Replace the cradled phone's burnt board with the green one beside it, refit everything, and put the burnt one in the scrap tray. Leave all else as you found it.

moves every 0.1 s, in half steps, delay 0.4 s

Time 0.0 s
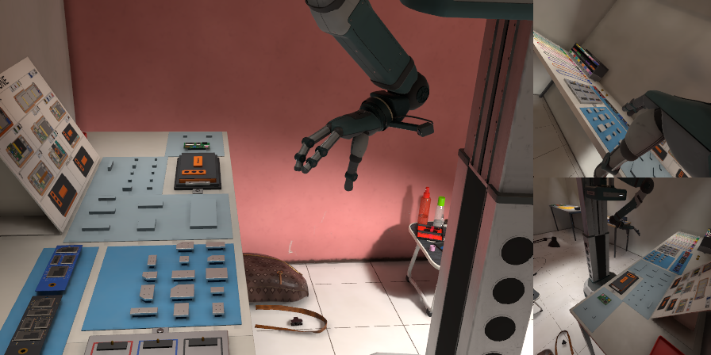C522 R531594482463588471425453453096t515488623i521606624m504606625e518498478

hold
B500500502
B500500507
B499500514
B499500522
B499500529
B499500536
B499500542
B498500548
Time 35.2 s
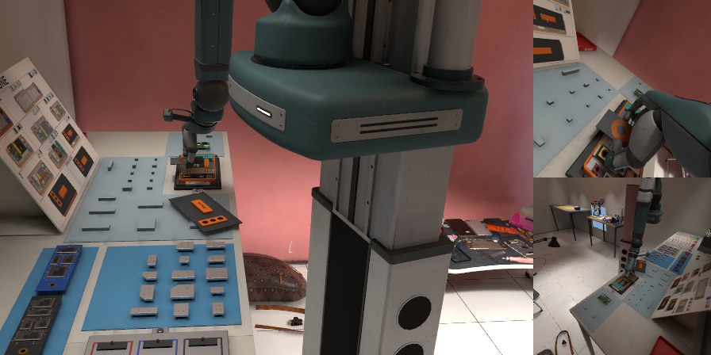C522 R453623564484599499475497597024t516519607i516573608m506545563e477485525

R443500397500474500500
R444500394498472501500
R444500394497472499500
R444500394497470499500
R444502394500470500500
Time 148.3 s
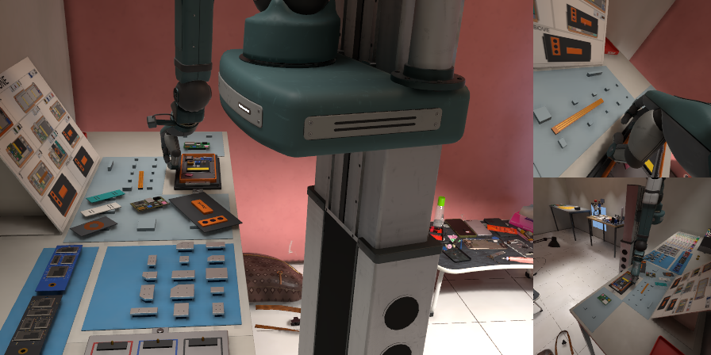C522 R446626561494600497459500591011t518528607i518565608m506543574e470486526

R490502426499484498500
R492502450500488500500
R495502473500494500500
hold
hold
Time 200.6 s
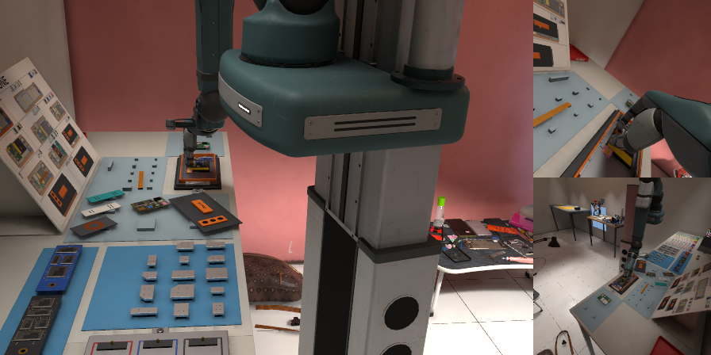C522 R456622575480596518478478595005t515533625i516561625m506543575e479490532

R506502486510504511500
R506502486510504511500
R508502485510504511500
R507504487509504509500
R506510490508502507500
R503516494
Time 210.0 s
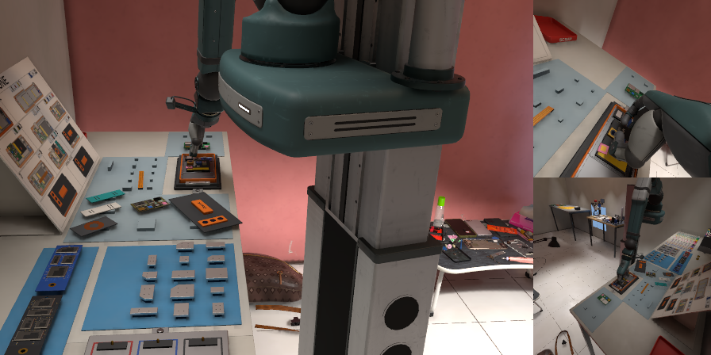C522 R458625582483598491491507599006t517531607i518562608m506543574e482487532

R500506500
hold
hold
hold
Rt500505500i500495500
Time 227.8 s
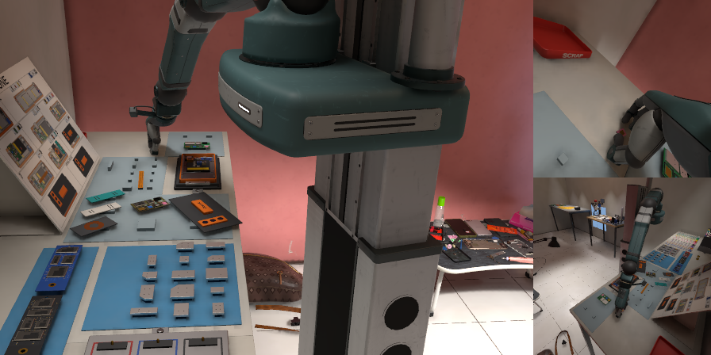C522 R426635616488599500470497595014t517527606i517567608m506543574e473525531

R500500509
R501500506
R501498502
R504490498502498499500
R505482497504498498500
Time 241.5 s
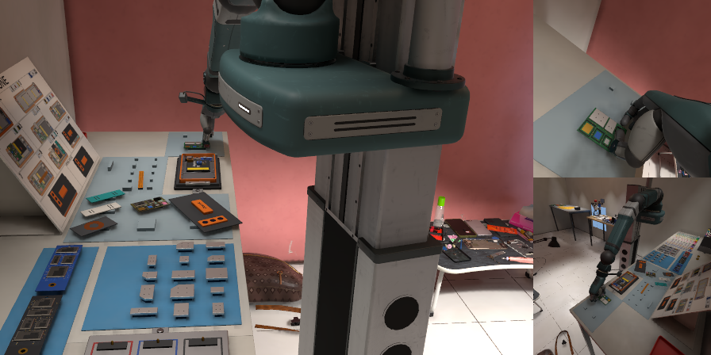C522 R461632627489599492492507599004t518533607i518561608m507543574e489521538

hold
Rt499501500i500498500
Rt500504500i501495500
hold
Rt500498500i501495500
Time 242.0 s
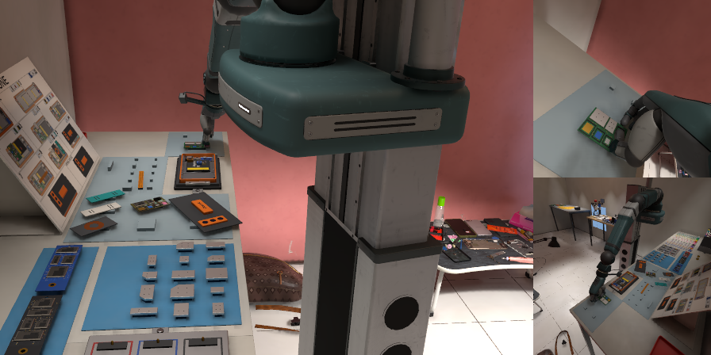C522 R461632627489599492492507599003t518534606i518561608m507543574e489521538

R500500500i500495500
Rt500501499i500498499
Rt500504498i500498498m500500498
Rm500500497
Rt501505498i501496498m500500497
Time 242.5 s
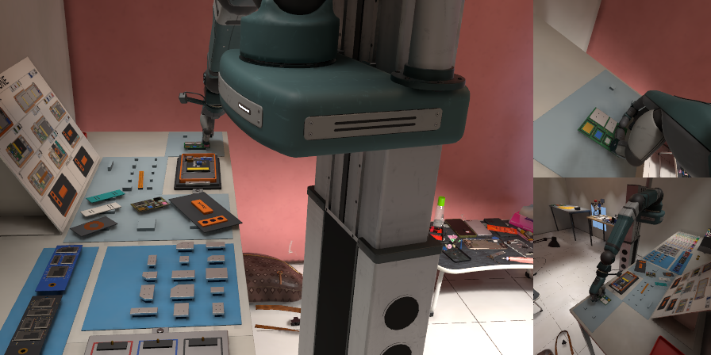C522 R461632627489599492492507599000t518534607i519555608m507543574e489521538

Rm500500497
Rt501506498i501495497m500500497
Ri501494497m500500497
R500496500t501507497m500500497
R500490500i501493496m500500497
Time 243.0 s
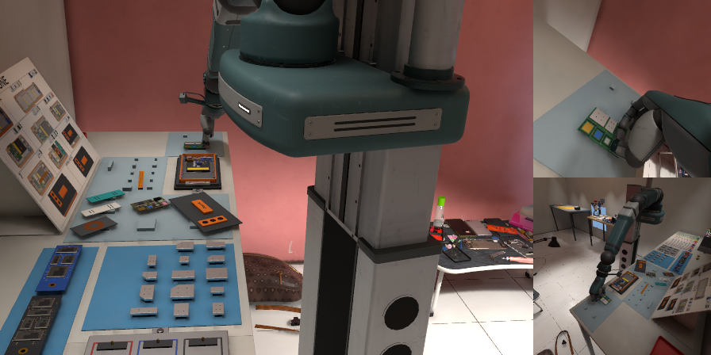C522 R461632627489599492492507599000t518535606i519555608m507543570e489521538

R500480500t500508496m500500497
R500470500
R500464500t501508496i502492496m500501498
R500464500
R500466500
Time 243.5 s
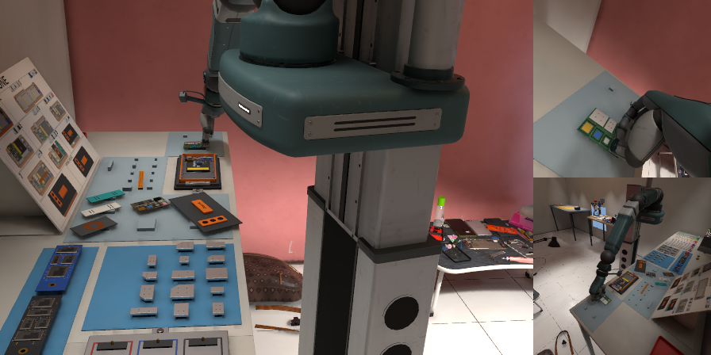C522 R461630627489599492492507599000t518535607i519555608m507543566e489518538

R500468500
R502480499
R500492500
hold
hold
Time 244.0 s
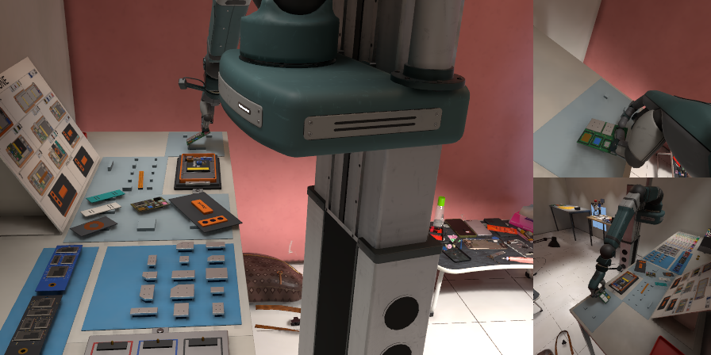C522 R461621627489599492492507599000t518535607i520554609m507544564e489509538

hold
R501484497
R502468490
R502466470
R504476444
R506486426498500501500
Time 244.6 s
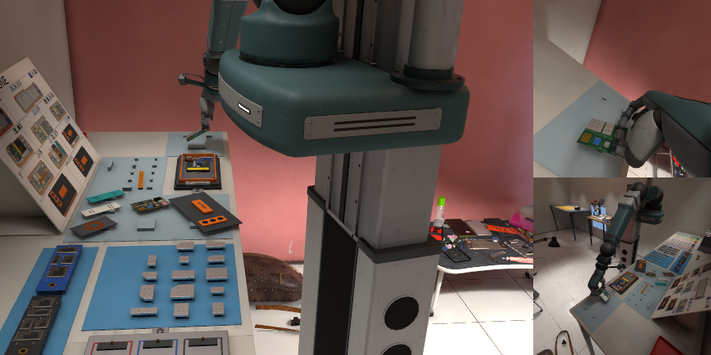C522 R461620627489599492492507599000t518535607i520554609m507544564e489509538

R508494421
R507500419498500501500
R506502418498500501500
R506500418498500501500
R507500419498500501500
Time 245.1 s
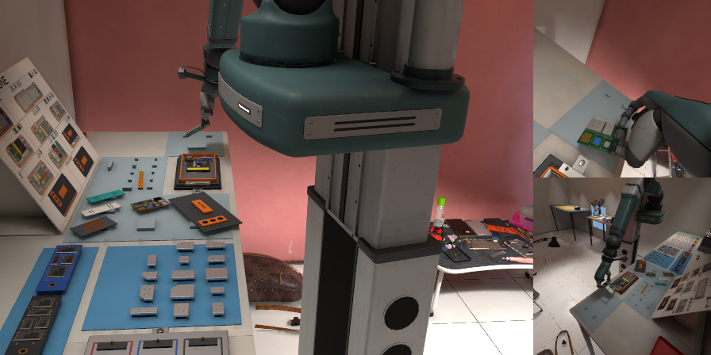C522 R462613613488599492492507599000t518535607i520554609m507544564e489491535

R507500419498500501500
R506500418498500501500
R506500418498500501500
R507502419498498501500
R505508423
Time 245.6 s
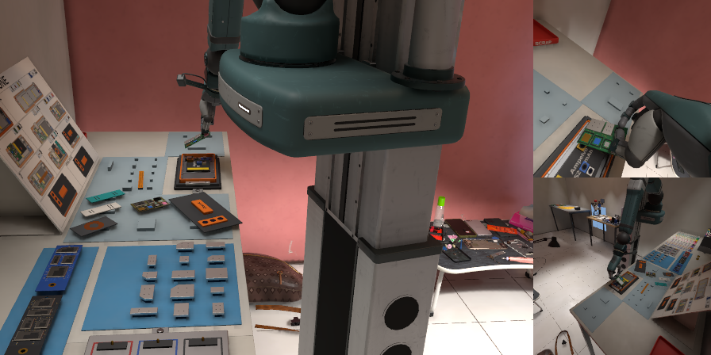C522 R464614591487599492492507599000t518535607i520554609m507544564e488480531

R505514432
R502524456498500501500
R500530482
R500524496
hold
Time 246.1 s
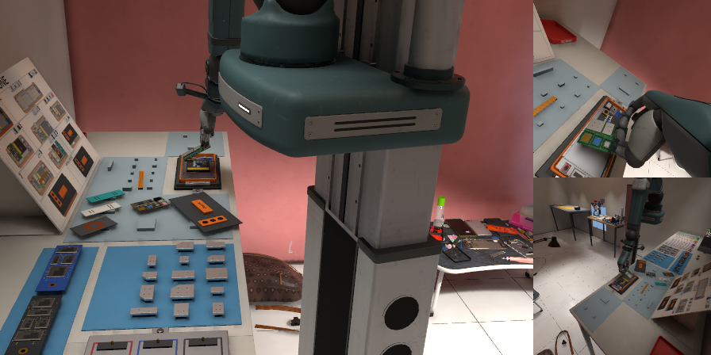C522 R466615571486599491491508599000t518535607i520554609m507544564e486475529

R500500500
hold
hold
hold
R500504500504504503500
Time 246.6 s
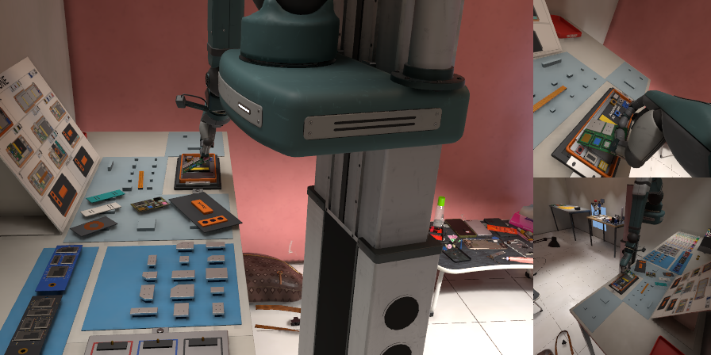C522 R467619568486598490491508599000t518535607i520554609m507544564e485479530

R503508501508506507500
R504510500509508509500
R504512500510510511500
R506518499509510509500
R506524499508508507500t502509496m500501499
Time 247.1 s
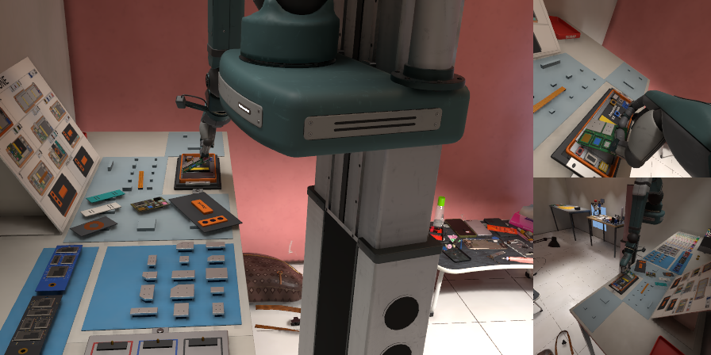C522 R466620568484598492492507599000t518535607i520554609m507544564e485479530

R505528502
R505528502501502502500
R507524501500502500500
R506522499
R504516498
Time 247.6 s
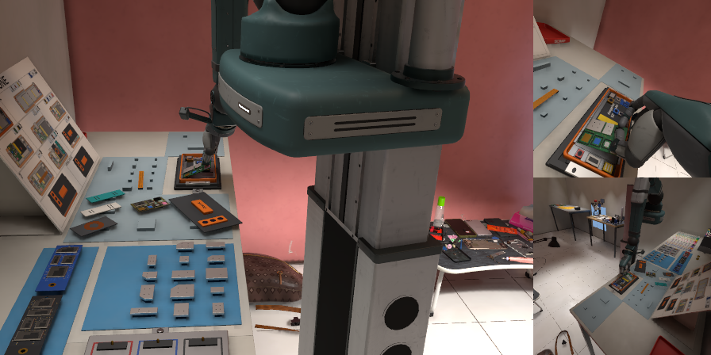C522 R468624569476597501499498600000t518535607i520554609m507545563e486486533

R502510499
hold
hold
R502502499
hold
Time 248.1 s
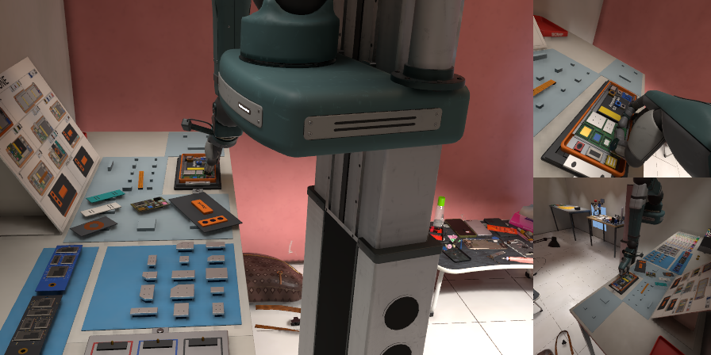C522 R469630569476597502500498600000t518535607i520555609m507545563e486492535

hold
hold
Rt501504498i500496498
Rt501500500i500499500
Rt500498500i500502500
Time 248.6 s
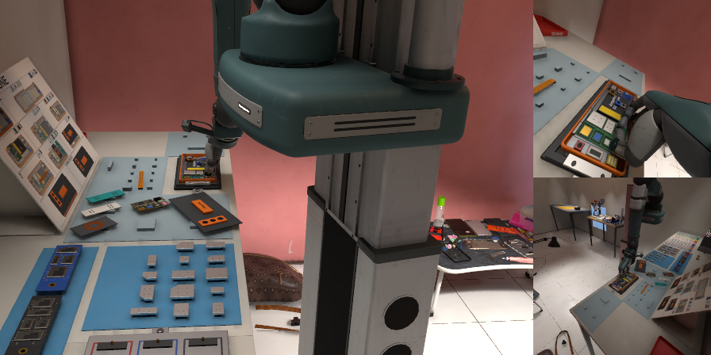C522 R469630569476597502500498600000t518535607i520555609m507545563e486493535

Rt500495500i500505500
Rt500496500
Rt500499500
Ri500503501
hold
R498498501i500503501
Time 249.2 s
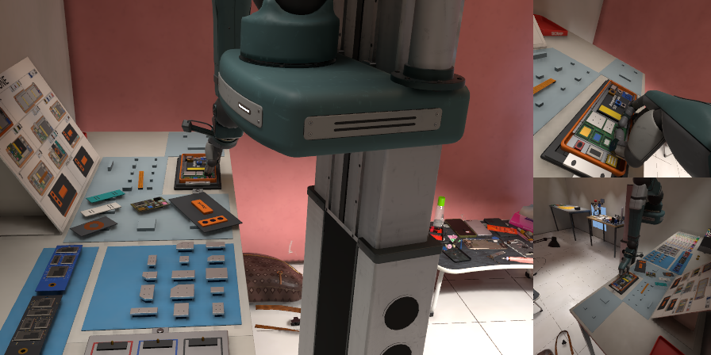C522 R469631569476597502500498600004t519532607i520557608m507545563e486493535

R498492501499498498500
R498486501500494496500i500503501
R497484499500490491500i499502500m500499504
R496486497499488489500t499501500i498500499m500499506
R497488499497488490500m500500506
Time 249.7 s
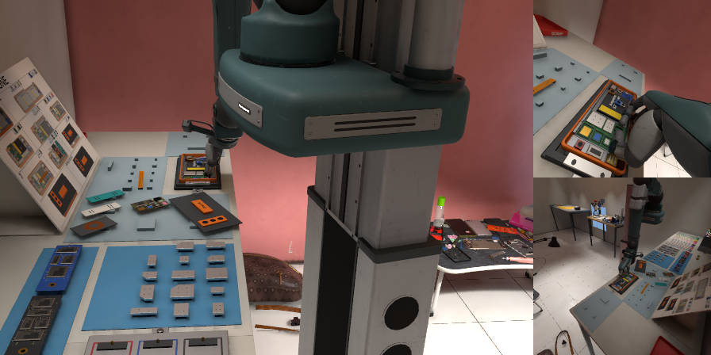C522 R469630569477597502500498600005t519532607i520559608m507545563e486492535

R497492499m500500506
Rm500499505
Rm500499504
hold
hold
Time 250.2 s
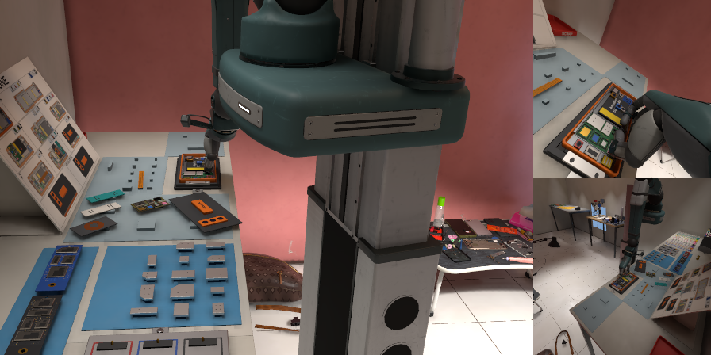C522 R469627569484599499491500600005t518533607i518561608m507545569e486487533

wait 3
R496494509t500498500i499501500
R489488522497498499500
R477488542496500500500m499500501
R466490556494500501500
R462494565494500501500
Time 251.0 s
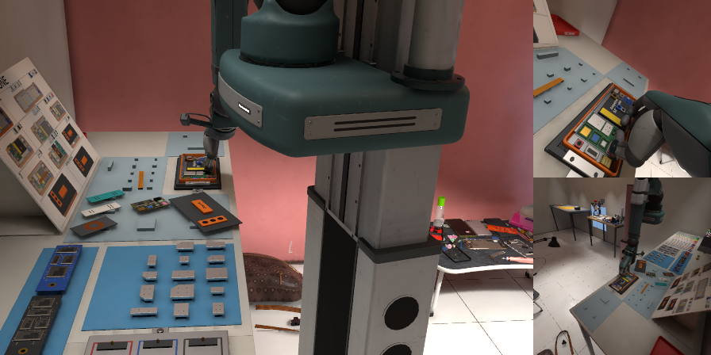C522 R468626569484599499491500600004t518533607i518561608m507544574e486487533

R464494564494500501500
R472496549494500501500
R481496533
R491498516
R496498505500500500500
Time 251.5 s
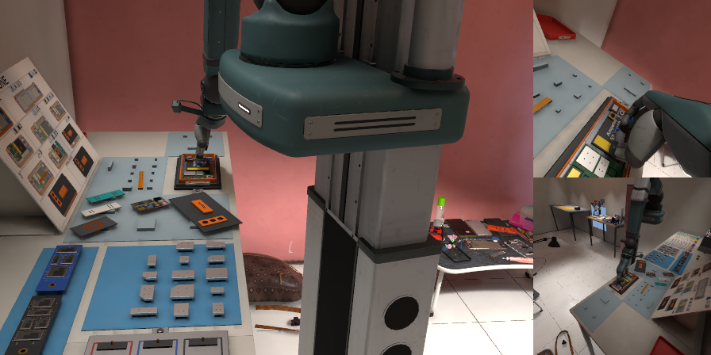C522 R460624583484598493491505599006t518532607i518562608m506544574e484487533

R500500500
hold
hold
hold
hold
R496506497500498500500
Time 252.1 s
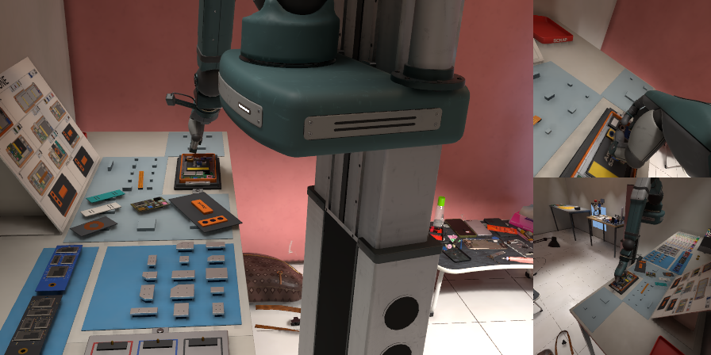C522 R457624587484598492491507599006t518532607i518562608m506544574e483488533

R493514495501494497500
R491522496500492496500
R492524497500492496500
R495520498
R497514499
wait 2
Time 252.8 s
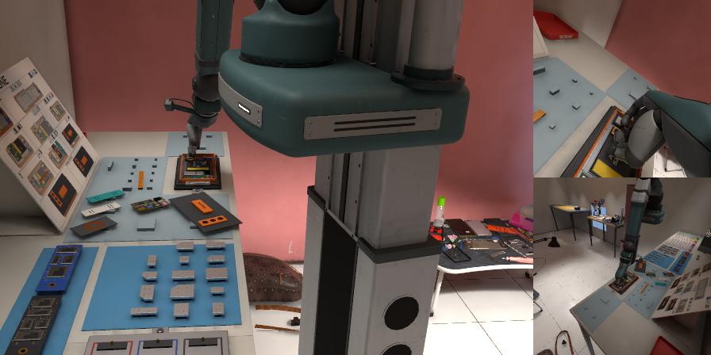C522 R456628586487599491486507599006t518532607i518562608m506544574e482492533

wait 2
Rt500505500i501494500
hold
Ri501494499
Rt500500498i500498498
Rt501503497i501496497m500500497
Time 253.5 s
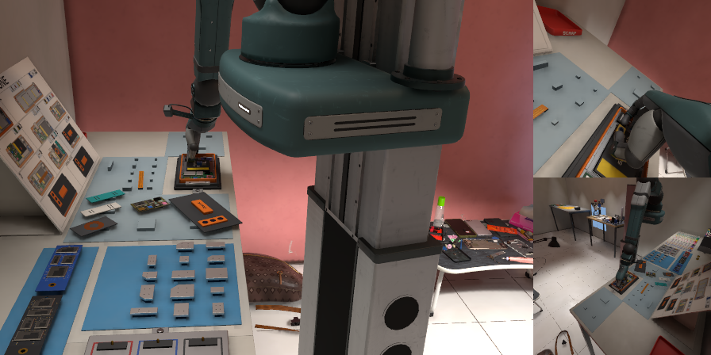C522 R456629586487599491486507599005t518532607i518561608m506543574e481494534

hold
Rm501500497
Rt500504498m501500497
Rm500500497
Rm500500497
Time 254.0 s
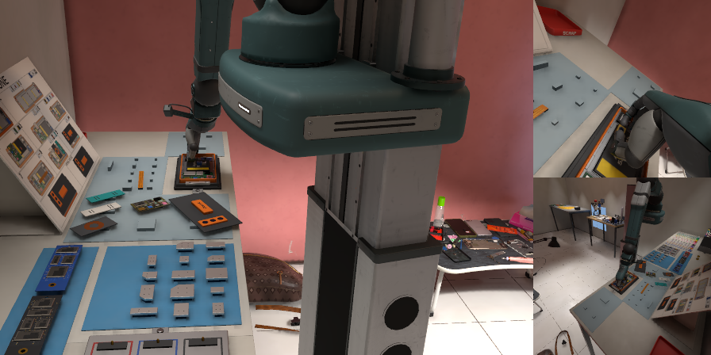C522 R456629586487599491486507599003t518533606i519559608m506544572e481494534

hold
R500494496m500500497
R502484490
R502478470501500502500
R502480440499500503500i500496498m500501498
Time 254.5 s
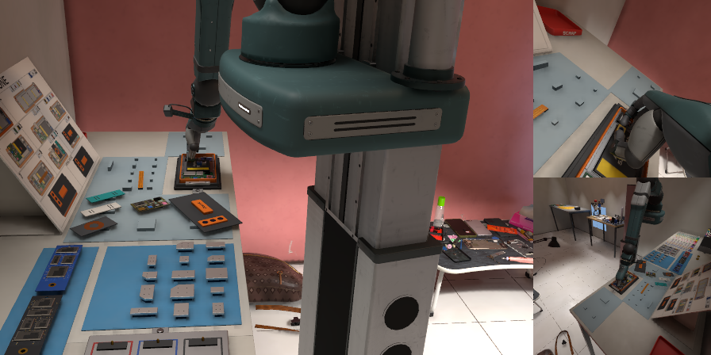C522 R456629586487599491486507599003t518533606i519559608m506544568e481494534

R505488416497500504500
R506498404497500504500
R504510414497500504500
R501522438
R499524464498500501500
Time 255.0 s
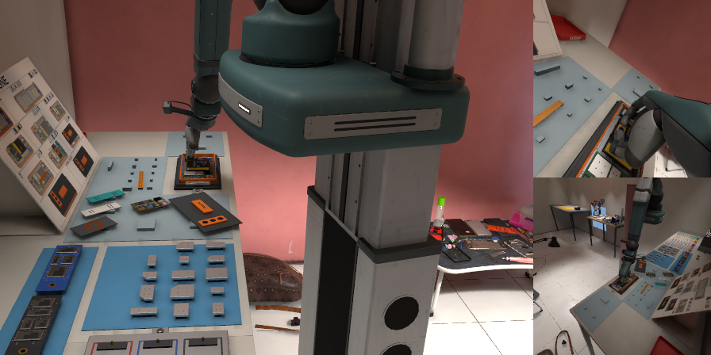C522 R456625575485598491486507599004t518533606i518559608m506544565e480487531

R499520485
R499512498
R500506500
hold
hold
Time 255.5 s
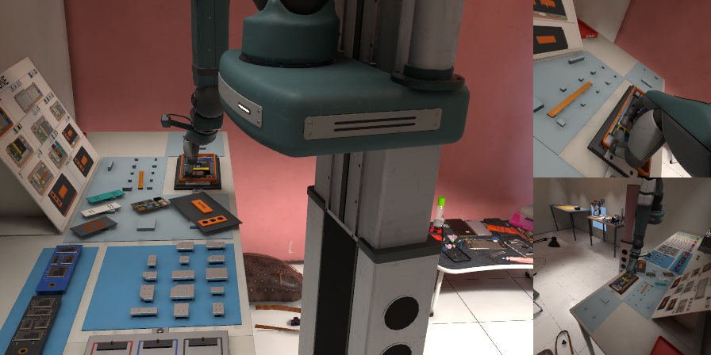C522 R457629561483598489486508599004t518533606i518559608m506545564e477488531

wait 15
Rt500503499i501497499
Rt500501500i500499500
Rt500499500i500501500
Rt500497500i499503500
hold
Rt500499500
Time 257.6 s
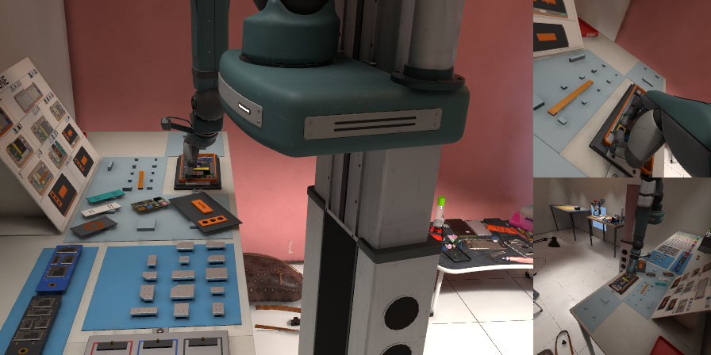C522 R457630561483598489486508599004t518533607i518559608m506545564e477489531

R500498500i500501500
R499490503t500501500
R502478508i500501500m500500502
R508474532502502499500m500499505
R515474558501504497500m500500506
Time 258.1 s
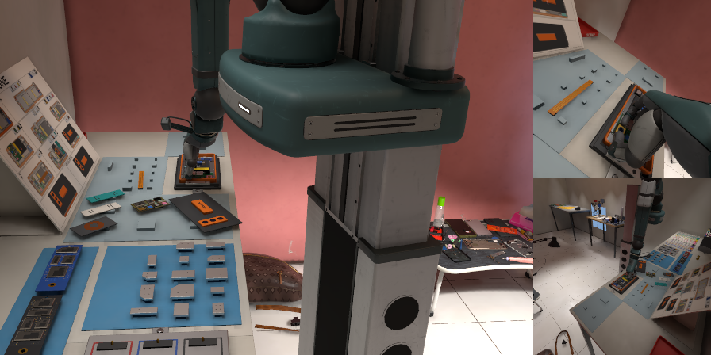C522 R457630561483598489486508599007t518531606i518561608m506545564e477489531

R520482576501506497500m500500506
R521488582503506496500m500500505
R518494568
R514496547
R508498523m500500501
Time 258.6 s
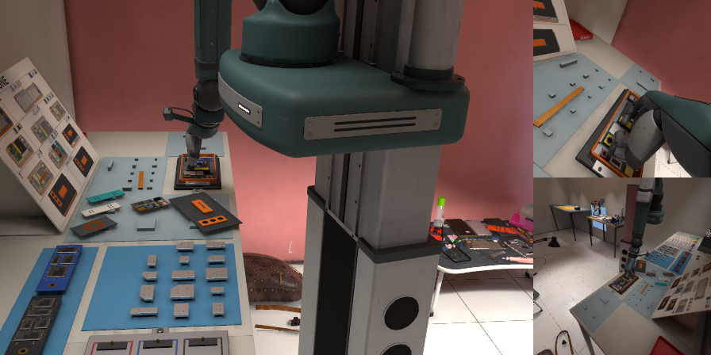C522 R459625569484598490488508599007t518532606i518562608m506544569e481485531

hold
R503500501500500500500
hold
hold
hold
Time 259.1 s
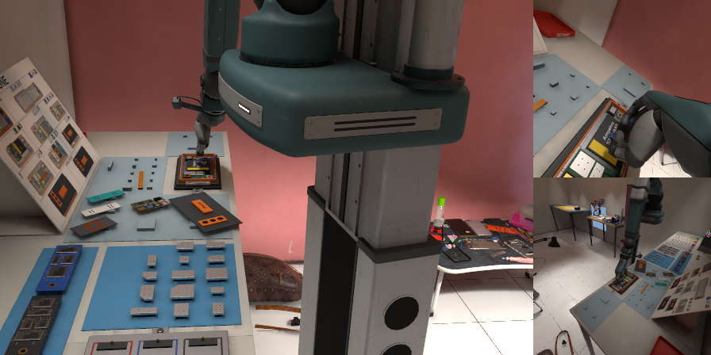C522 R462623582486599491490507599007t518532606i518562608m506544574e485486533

hold
R499506498501496497500
R498512496502492495500
R497520495502490495500
R495524496502490495500
R498522496500492496500
R499514498
R500506500
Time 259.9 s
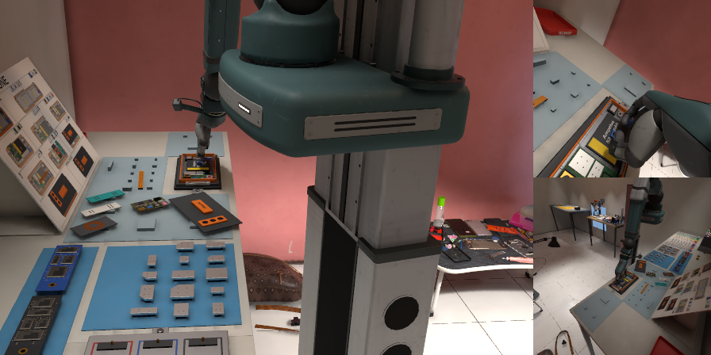C522 R462625582488599492487507599007t518532606i518562608m506544574e484488533

hold
hold
R500502500
hold
hold
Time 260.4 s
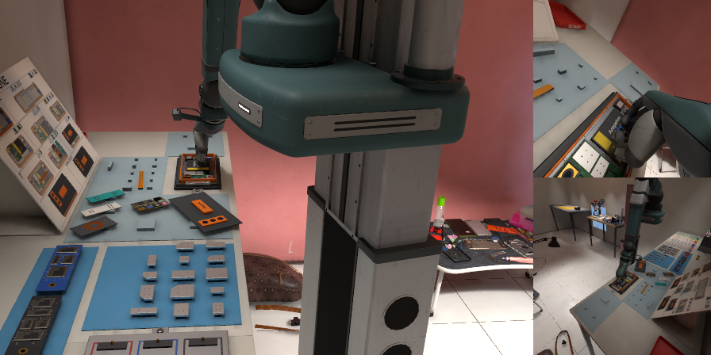C522 R462629581491599491483507598007t518532606i518562608m506544574e484491534

hold
Rt500505500i501495500
hold
Ri501495500
Rt500499500i500499500
Rt500499498i500498498m500500499
Rt500501498i500497498m500500497
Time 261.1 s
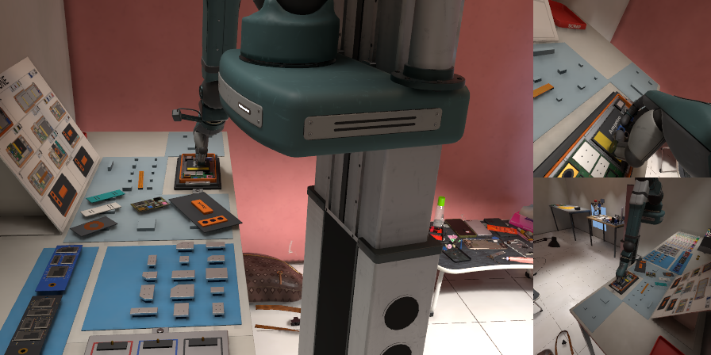C522 R462630581491599491483507598002t518535606i519559608m506544574e484491534

hold
Rt500503499i500497499m500500497
Rm500500497
Rm500500497
Rm500500497
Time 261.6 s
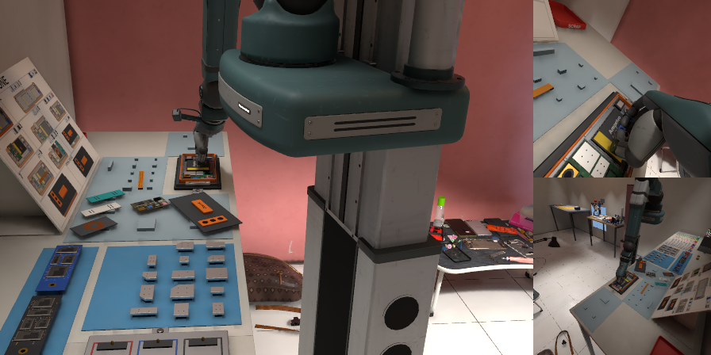C522 R462630581491599491483507598002t518534606i519558607m506544572e484491534

R501494497m500500497
R501484493m500500497
R499478478501502502500
R500478453500504504500
R500488432498504505500
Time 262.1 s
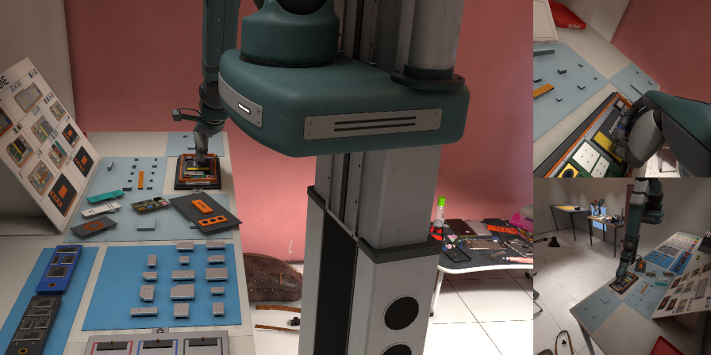C522 R462629581491599491483507598001t518534606i518558608m507544567e484491534

R499500421496504505500
R499512430496504505500
R498522454497502504500
R497524477
R499520489
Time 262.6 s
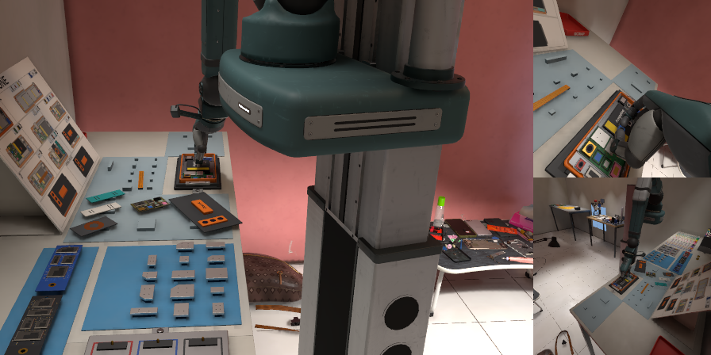C522 R462625568487599491485508599001t518534606i518558608m507544565e482485531

R499510498
hold
R500502500
hold
hold
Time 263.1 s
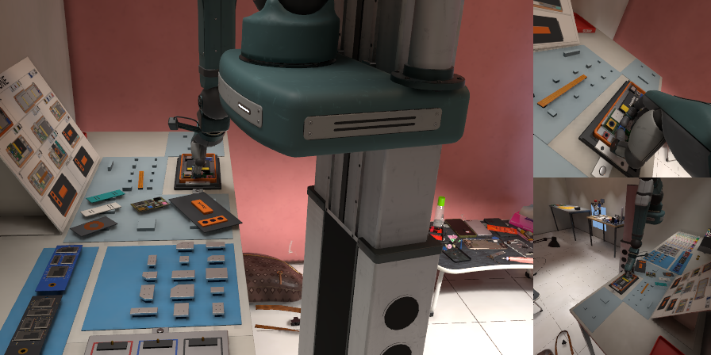C522 R462630561486598490486508599001t518534606i518558608m507544565e480489532

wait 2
Rt500502499i500498499
Rt500500499i500499500
Rt500498500i500502500
Rt500496501i500503500
Rt500497500
Rt500499500
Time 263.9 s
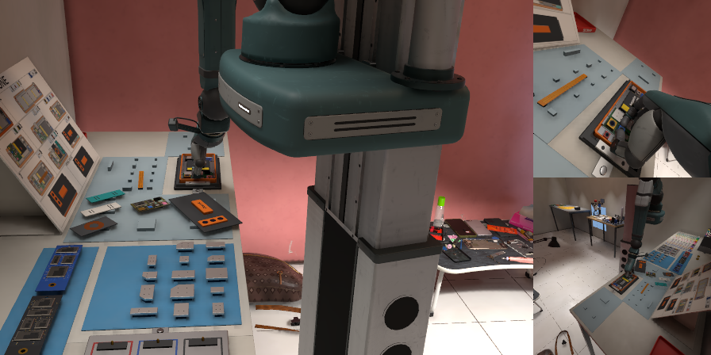C522 R462630561486598490486508599001t518534606i518557608m507544565e480489532

R501494502i499502500
R500482504
R504474520500502500500i500502500m500500503
R511472546502504499500i500501500m500500506
R514478569501504497500m500500506
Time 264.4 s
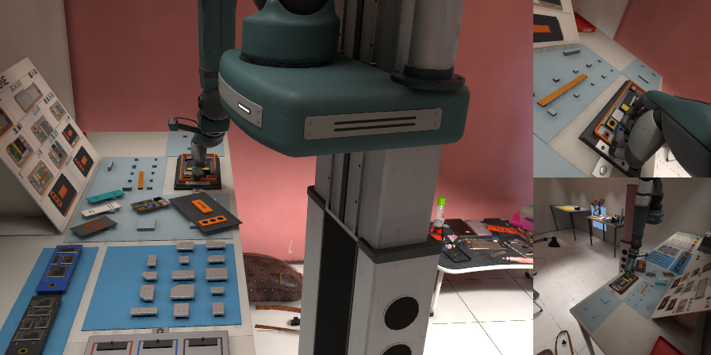C522 R462630561486598489486509599005t518532606i518560607m507544565e480488532

R516484582503504496500m500500505
R517490575m500500504
R513496554502502499500
R508498532502502499500
R505498513
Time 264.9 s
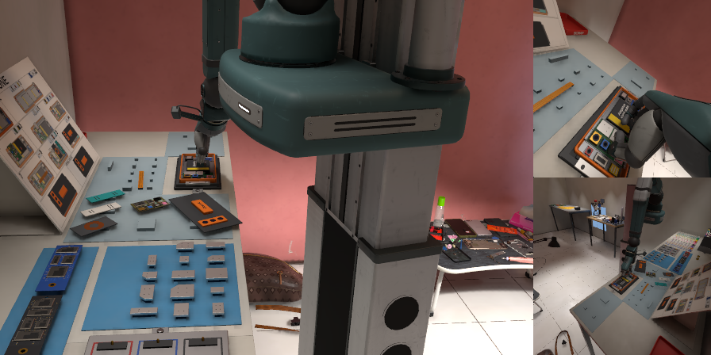C522 R464624572487599490488508599006t518532606i518562607m507544571e485485532

hold
R502500499
hold
hold
hold
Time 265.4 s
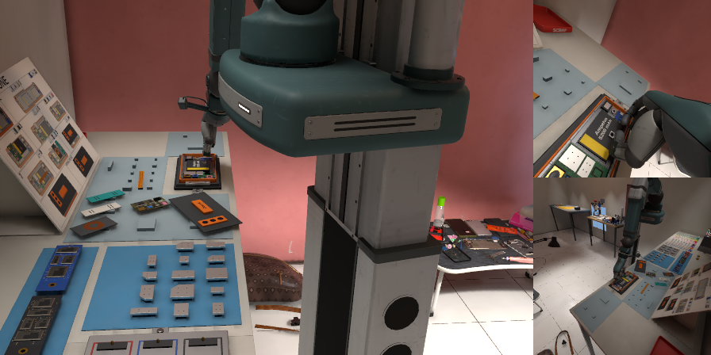C522 R466623583488599492490507599006t518532606i518562607m507544574e487486533

hold
R496508497499498498500
R494516497501494497500
R493522495500492496500
R493522495500492496500
R494520497
R496514497502498499500
R500506500
